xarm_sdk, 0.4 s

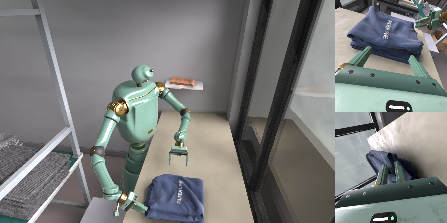R 533 -533 879, 77 36 -52, -48 -21 -85, 20. L 515 -150 920, 43 -81 -41, -88 -47 0, 105. Base. Camera 1044 -1052 1877, -50 73 -47, 82 57 1
right.set_servo_cartesian([533.1, -532.8, 879.5, -121.5, 0.8, -65.1])
right.set_gripper_position(158)
left.set_servo_cartesian([515.1, -150.3, 920.1, 180.0, -66.0, -62.1])
left.set_gripper_position(808)
base.move(0.0, 0.0, 0.0)

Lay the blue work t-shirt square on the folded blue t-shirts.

right.set_servo_cartesian([540.8, -537.4, 878.5, -121.5, 0.7, -65.2])
right.set_gripper_position(159)
left.set_servo_cartesian([515.5, -150.2, 919.8, 179.9, -66.0, -62.1])
base.move(0.1, 0.0, 0.0)
